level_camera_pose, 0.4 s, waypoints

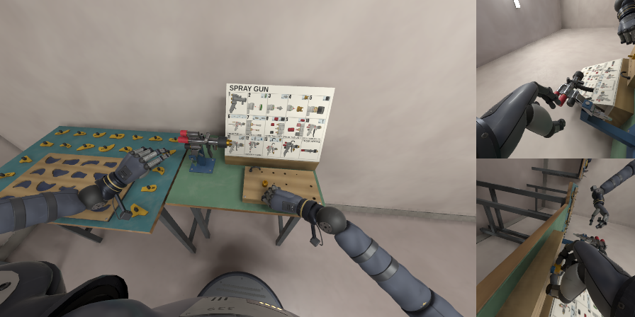R 139 550 322, -7 50 86, -100 -1 -8, 12, tips 18 28 106, 18 66 108, 6 43 74, -10 39 64, -21 39 58. L -261 405 375, 49 26 83, -61 78 12, 30, tips 15 -25 125, 24 -70 125, 6 -69 126, -10 -40 66, -21 -40 59. Base. Camera 1393, 0 74 67, 100 0 0
R535638330493550586400499492012t500500500i500500500m500500500r500500500l500500500 L435601344549526583439578512030t500500500i500500500m500500500r500500500l500500500 B500500500

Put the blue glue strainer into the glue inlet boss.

R535639330487550586401488492011r500501502l500500502 L435601344549526583439578512029
